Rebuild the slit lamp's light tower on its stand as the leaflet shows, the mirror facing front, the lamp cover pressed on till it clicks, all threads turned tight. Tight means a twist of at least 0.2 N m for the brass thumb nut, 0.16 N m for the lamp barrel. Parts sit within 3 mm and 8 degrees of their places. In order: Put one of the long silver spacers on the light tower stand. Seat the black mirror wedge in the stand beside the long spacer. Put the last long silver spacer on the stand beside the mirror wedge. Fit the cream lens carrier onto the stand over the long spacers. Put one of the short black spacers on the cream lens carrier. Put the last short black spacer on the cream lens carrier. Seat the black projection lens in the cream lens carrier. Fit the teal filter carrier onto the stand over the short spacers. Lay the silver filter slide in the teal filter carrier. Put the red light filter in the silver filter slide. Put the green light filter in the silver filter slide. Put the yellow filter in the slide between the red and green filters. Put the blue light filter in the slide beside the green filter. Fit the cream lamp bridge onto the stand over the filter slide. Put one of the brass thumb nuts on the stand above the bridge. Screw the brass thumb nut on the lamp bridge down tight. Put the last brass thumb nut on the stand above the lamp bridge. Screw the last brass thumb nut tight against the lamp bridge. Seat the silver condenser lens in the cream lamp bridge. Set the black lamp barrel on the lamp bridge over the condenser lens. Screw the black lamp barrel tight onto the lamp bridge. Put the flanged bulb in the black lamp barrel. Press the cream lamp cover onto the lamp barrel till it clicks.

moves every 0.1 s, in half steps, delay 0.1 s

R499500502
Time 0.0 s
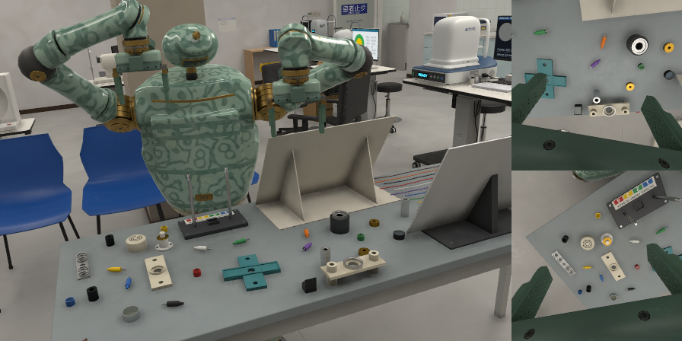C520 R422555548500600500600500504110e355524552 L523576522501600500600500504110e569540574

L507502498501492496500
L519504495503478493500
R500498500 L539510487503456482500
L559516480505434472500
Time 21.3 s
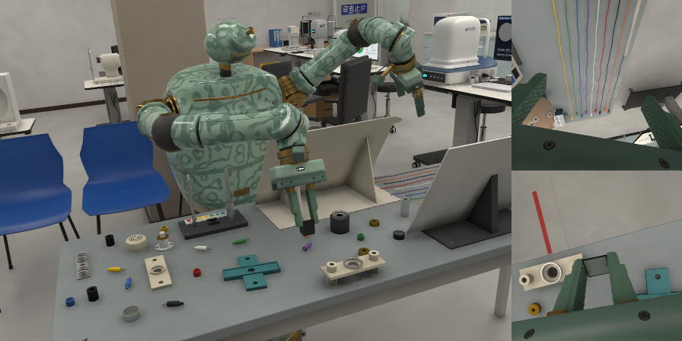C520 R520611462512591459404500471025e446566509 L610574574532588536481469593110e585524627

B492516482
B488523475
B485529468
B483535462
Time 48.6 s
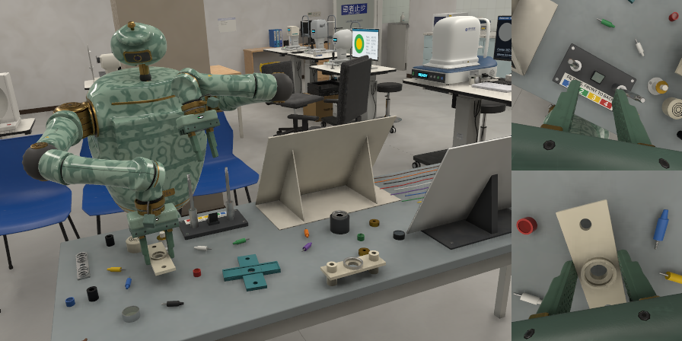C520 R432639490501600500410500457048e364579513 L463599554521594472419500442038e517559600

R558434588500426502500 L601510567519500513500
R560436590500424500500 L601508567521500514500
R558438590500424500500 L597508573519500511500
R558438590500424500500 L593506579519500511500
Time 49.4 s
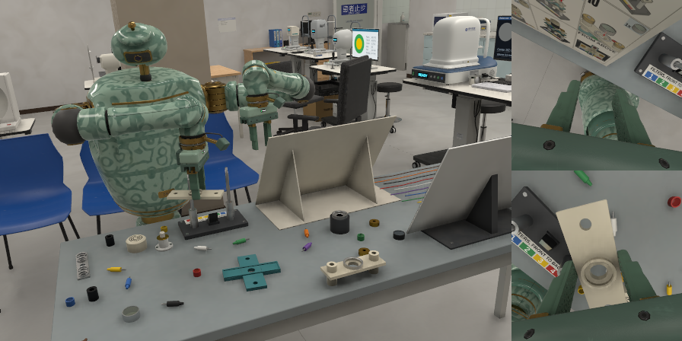C520 R457613525500600499493499400048e385559519 L501602585502600496419499442038e537569645

R540458561502448500500 L512500523
R527472540502466500500
R513484519500484498500
R504494506500494498500 L500500500
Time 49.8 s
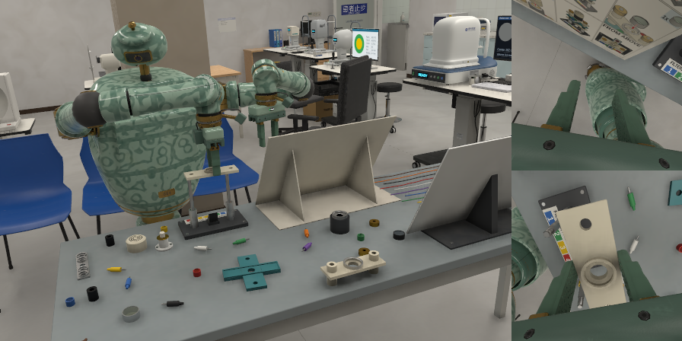C520 R466604538500600500531500405048e395552526 L505603591500600499419499442038e537570652

R498498502
hold
hold
hold
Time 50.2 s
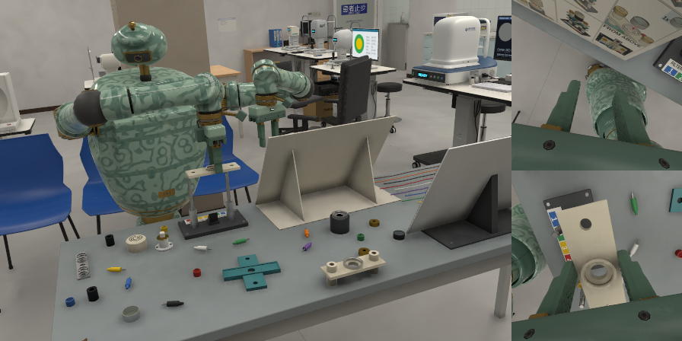C520 R466603539501600500534500406048e395552527 L505603591500600499419500442038e537570652

hold
hold
R498498500
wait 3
R491500517
R481500535
R475500542500500502500
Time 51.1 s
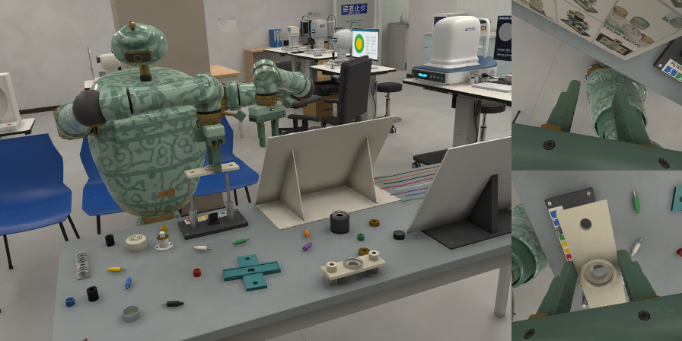C520 R465603541501600500534500406048e395552526 L505603591500600499419500442038e537570652

R477500540e496508496
R486502525
R493508510
R498514502
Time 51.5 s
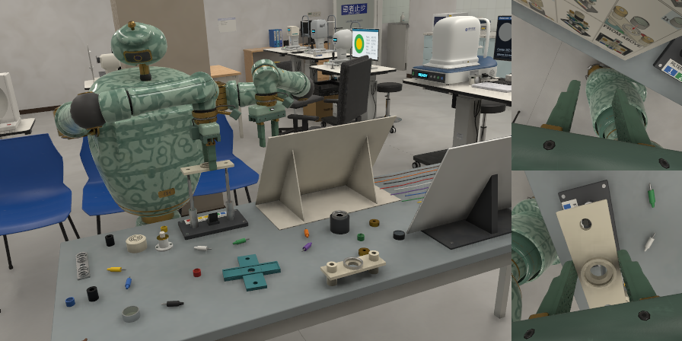C520 R461604548500600500534500406048e394553525 L505603591500600499419500442038e537569652

R500520500
R500526500
R498534502
R498550500
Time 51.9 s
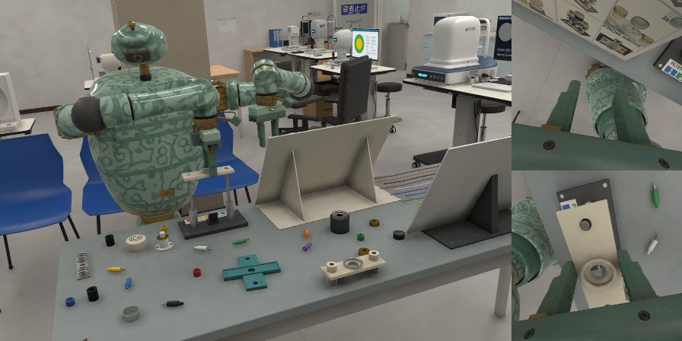C520 R461609548500600500534500406048e394555525 L505603591500600499419500442038e537569652

R500566500
R500576500
R500574500
R500560500
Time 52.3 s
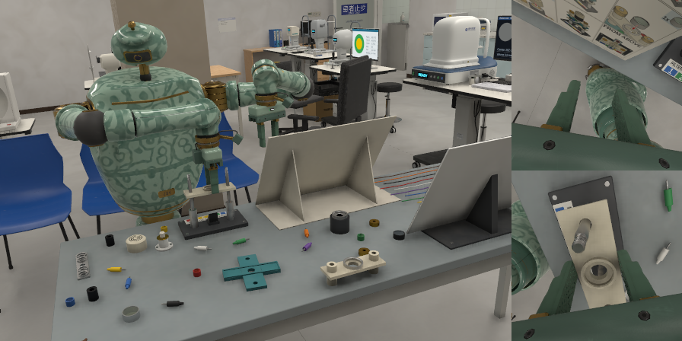C520 R461623548499600500533501406048e394563523 L505603591500600499419500442038e537569652

R500542500
R500528500
R500522500
R500512500
